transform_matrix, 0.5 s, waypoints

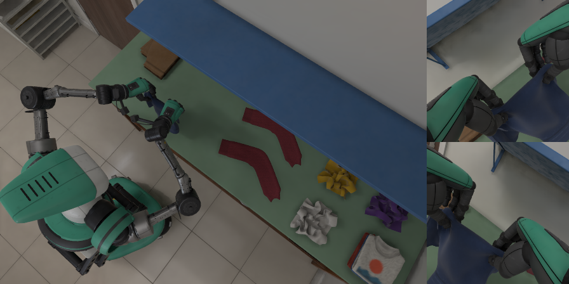R 649 -64 218, 26 20 -95, 93 20 30, 3, tips 16 29 123, 21 47 125, 4 47 125, -13 48 122, -27 49 110. L 646 46 216, 25 -20 -95, -93 22 -29, 3, tips 17 -30 123, 21 -48 125, 4 -48 126, -13 -48 122, -28 -49 109. Base. Camera 418 -469 1219, 21 17 -96, 61 -79 0
right matrix: -0.252 0.932 0.259 0.649 0.959 0.204 0.199 -0.064 0.133 0.299 -0.945 0.218; gripper: 0.003; thumb: 0.016 0.029 0.123; index: 0.021 0.047 0.125; middle: 0.004 0.047 0.125; ring: -0.013 0.048 0.122; little: -0.027 0.049 0.110
left matrix: -0.264 -0.931 0.252 0.646 -0.955 0.216 -0.202 0.046 0.134 -0.294 -0.947 0.216; gripper: 0.003; thumb: 0.017 -0.030 0.123; index: 0.021 -0.048 0.125; middle: 0.004 -0.048 0.126; ring: -0.013 -0.048 0.122; little: -0.028 -0.049 0.109
base: 0.000 0.000 0.000

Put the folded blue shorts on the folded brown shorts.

right matrix: -0.252 0.932 0.259 0.649 0.959 0.204 0.200 -0.064 0.133 0.298 -0.945 0.218; gripper: 0.000; thumb: 0.020 0.068 0.105; index: 0.018 0.026 0.113; middle: 0.005 0.036 0.119; ring: -0.012 0.047 0.121
left matrix: -0.264 -0.931 0.252 0.646 -0.955 0.217 -0.201 0.047 0.133 -0.293 -0.947 0.217; gripper: 0.000; thumb: 0.020 -0.068 0.106; index: 0.018 -0.025 0.113; middle: 0.005 -0.036 0.119; ring: -0.013 -0.047 0.122; little: -0.028 -0.050 0.109
base: 0.006 0.015 0.000
